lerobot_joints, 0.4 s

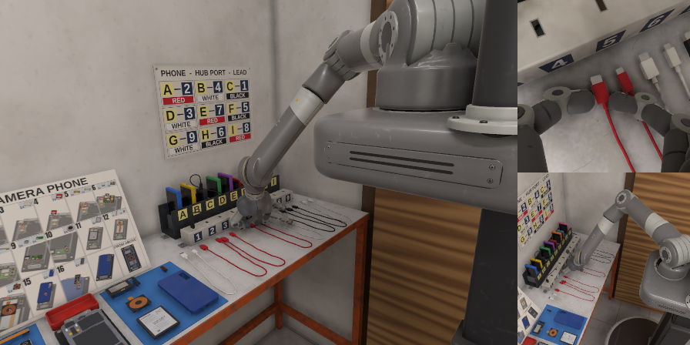R joints 47 85 40 101 57 -59 39, 636 -172 788, 42 -32 -85, -48 -87 9, 14, tips 0 -22 158, 30 125 157, 0 16 160, -30 125 157. Torso joints 936. Base. Camera -108 535 1267, 68 -68 -27, -72 -70 -4
{"j1.pos": 47.2, "j2.pos": 85.2, "j3.pos": 40.5, "j4.pos": 101.5, "j5.pos": 57.0, "j6.pos": -59.5, "j7.pos": 38.9, "grip.pos": 9, "thumb_x.pos": 0.0, "thumb_y.pos": -21.8, "thumb_z.pos": 157.6, "index_x.pos": 30.3, "index_y.pos": 124.9, "index_z.pos": 156.8, "middle_x.pos": 0.0, "middle_y.pos": 15.8, "middle_z.pos": 160.1, "ring_x.pos": -30.3, "ring_y.pos": 124.9, "ring_z.pos": 156.6, "t1.pos": 936.3, "forward.pos": 0.0, "left.pos": 0.0, "turn_left.pos": 0.0}

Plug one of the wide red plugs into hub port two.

{"j1.pos": 47.3, "j2.pos": 85.5, "j3.pos": 40.4, "j4.pos": 101.3, "j5.pos": 56.8, "j6.pos": -59.4, "j7.pos": 39.1, "grip.pos": 0, "thumb_x.pos": 0.0, "thumb_y.pos": -18.2, "thumb_z.pos": 156.2, "index_x.pos": 30.3, "index_y.pos": 119.6, "index_z.pos": 161.4, "middle_x.pos": 0.0, "middle_y.pos": 9.8, "middle_z.pos": 157.4, "ring_x.pos": -30.3, "ring_y.pos": 119.3, "ring_z.pos": 161.2, "t1.pos": 936.2, "forward.pos": 0.0, "left.pos": 0.0, "turn_left.pos": 0.0}
